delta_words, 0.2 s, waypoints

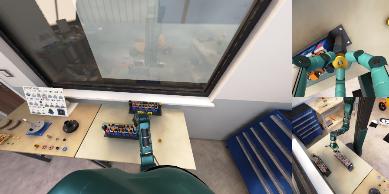R -48 725 363, 0 100 0, 42 0 -91, 22, tips 0 -19 152, 16 9 152, -17 10 152. Base. Head 34 46. Camera 1730, 0 72 70, 100 0 0

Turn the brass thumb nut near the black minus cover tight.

R up 1 near 1 tipaway 0 open 9t500494500i504503500m495502500 B500500500
